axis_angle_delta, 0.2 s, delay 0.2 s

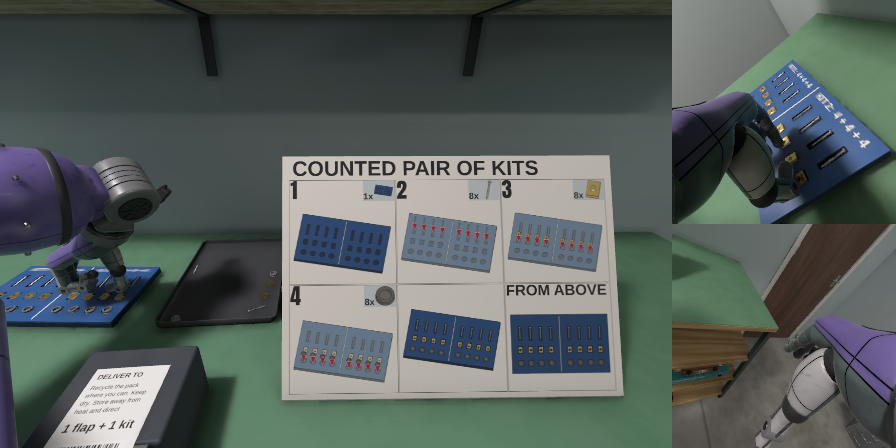R 332 -398 239, 18 0 -98, 98 0 18, 96, tips 15 -12 123, 21 106 124, 4 106 125, -13 107 122. L 217 646 26, -2 2 -100, 66 -75 -3, 10, tips 17 -29 106, 17 -65 108, 7 -43 74, -10 -40 66. Base. Head 45 27. Camera 195 65 369, 63 63 -45, 71 -71 0

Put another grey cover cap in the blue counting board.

right position: 0.0 0.0 0.0; thumb: 0.0 0.0 0.0; index: 0.0 0.0 0.0; middle: 0.0 0.0 0.0; ring: 0.0 0.0 0.0
left position: 0.0 0.3 -0.1; rotation: 0.00 0.00 1.00 3.0; gripper: 1.1; thumb: 0.0 0.0 0.0; index: 0.0 0.0 0.0; middle: 0.0 0.0 0.0; ring: 0.0 0.0 0.0
